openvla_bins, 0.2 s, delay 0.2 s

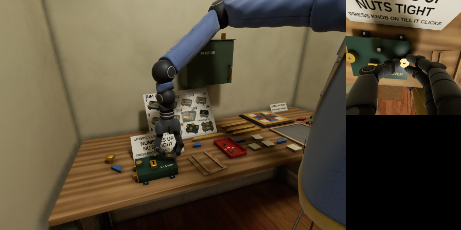R -15 175 763, 5 94 34, 95 -15 28, 11, tips 0 -18 176, 15 16 177, -15 14 177. Base. Camera 484, -5 -94 -34

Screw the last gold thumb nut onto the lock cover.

128 128 129 133 198 153 0 128 128 128 128 128 128 128 128 128 128 128 128
